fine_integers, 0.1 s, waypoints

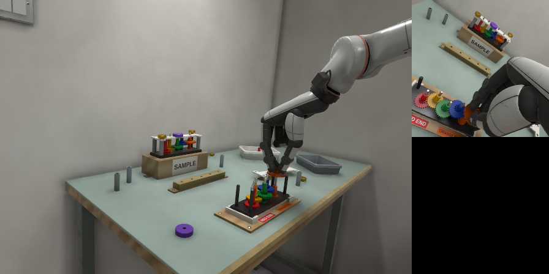R 491 231 904, -1 0 -100, 84 54 0, 1, tips 21 54 177, 33 75 178, 8 76 178, -14 58 86, -31 57 78. Base. Camera -83 515 1065, 97 -16 -17, -15 -99 7
49096,23081,90352,-14985,-27535,31,61,2096,5380,17673,3350,7500,17784,841,7643,17811,-1439,5845,8584,-3057,5733,7800,0,0,0

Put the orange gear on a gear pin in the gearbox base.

49084,23126,89569,-14868,-27616,9,0,2048,5770,17568,3324,7403,17733,879,7461,17738,-1422,5838,8574,-2966,5619,7932,49,4,-4
